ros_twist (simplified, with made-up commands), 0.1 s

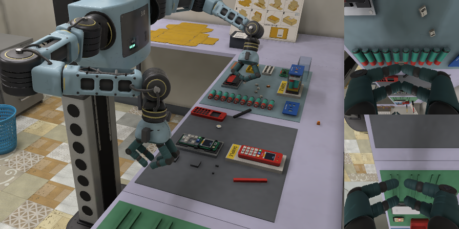R 372 -417 928, 0 -13 -99, 100 0 0, 7, tips 19 -12 110, 19 12 109, -19 12 109, -19 -12 109. L 441 322 878, 0 -45 -89, 100 -2 1, 0, tips 19 7 110, 19 -9 110, -19 -6 109, -19 7 109. Base. Camera 713 -1099 1492, -34 81 -48, 92 39 0

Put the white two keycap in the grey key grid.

right_twist: {linear: {x: 0.000, y: 0.000, z: 0.000}, angular: {x: 0.00, y: 0.00, z: 0.00}}
right_gripper: {position: 0.008}
right_thumb: {thumb_x: 0.000, thumb_y: 0.000, thumb_z: 0.000}
right_index: {index_x: 0.000, index_y: 0.000, index_z: 0.000}
right_middle: {middle_x: 0.000, middle_y: 0.000, middle_z: 0.000}
right_ring: {ring_x: 0.000, ring_y: 0.000, ring_z: 0.000}
left_twist: {linear: {x: -0.035, y: -0.265, z: 0.008}, angular: {x: 0.00, y: 0.00, z: 0.00}}
left_gripper: {position: 0.000}
left_thumb: {thumb_x: 0.000, thumb_y: 0.000, thumb_z: 0.000}
left_index: {index_x: 0.000, index_y: 0.000, index_z: 0.000}
left_middle: {middle_x: 0.000, middle_y: 0.000, middle_z: 0.000}
left_ring: {ring_x: 0.000, ring_y: 0.000, ring_z: 0.000}
cmd_vel: {linear: {x: 0.000, y: 0.000}, angular: {z: 0.00}}
